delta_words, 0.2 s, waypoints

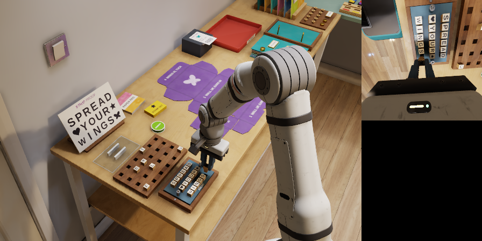R 106 916 778, -1 100 0, -84 -1 54, 15. Base. Camera 993, 1 68 73, 100 -2 0

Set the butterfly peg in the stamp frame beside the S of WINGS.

R left 1 down 12 near 1 close 15 B500500500
